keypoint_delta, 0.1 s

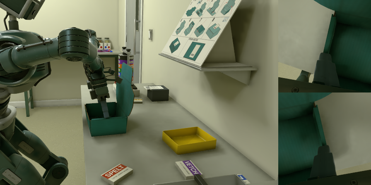R -131 372 1033, 22 97 -12, 27 -18 -94, 0. L -188 373 1243, 11 97 21, 27 18 -95, 0. Base. Camera 464, 1 26 97, 100 -2 0

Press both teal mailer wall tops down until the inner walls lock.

R500511500499502504501500496 L500512500501502496499500504 B500500500
